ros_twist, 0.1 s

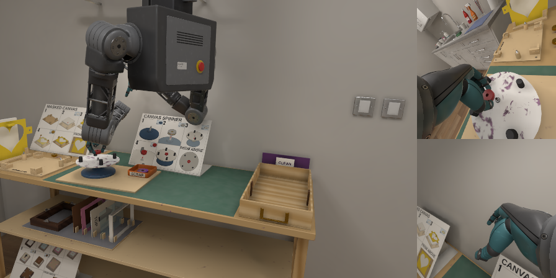R 522 -248 388, 52 6 -85, 50 -83 25, 49, tips 15 3 125, 14 90 125, 6 44 74, -10 40 66. L 434 24 126, 0 0 -100, -46 -89 0, 23, tips 15 -29 124, 24 -67 125, 6 -66 125, -10 -43 56. Base. Camera -767 862 533, 55 -81 -23, -82 -57 5

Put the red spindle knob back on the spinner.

right_twist: {linear: {x: 0.000, y: 0.000, z: 0.000}, angular: {x: 0.00, y: 0.00, z: 0.00}}
right_gripper: {position: 0.049}
right_thumb: {thumb_x: 0.000, thumb_y: 0.000, thumb_z: 0.000}
right_index: {index_x: 0.000, index_y: 0.000, index_z: 0.000}
right_middle: {middle_x: 0.000, middle_y: 0.000, middle_z: 0.000}
right_ring: {ring_x: 0.000, ring_y: 0.000, ring_z: 0.000}
left_twist: {linear: {x: 0.015, y: -0.023, z: -0.039}, angular: {x: 0.00, y: 0.00, z: 0.00}}
left_gripper: {position: 0.008}
left_thumb: {thumb_x: 0.000, thumb_y: 0.000, thumb_z: 0.000}
left_index: {index_x: 0.000, index_y: 0.000, index_z: 0.000}
left_middle: {middle_x: 0.000, middle_y: 0.000, middle_z: 0.000}
left_ring: {ring_x: 0.000, ring_y: 0.000, ring_z: 0.000}
cmd_vel: {linear: {x: 0.000, y: 0.000}, angular: {z: 0.00}}
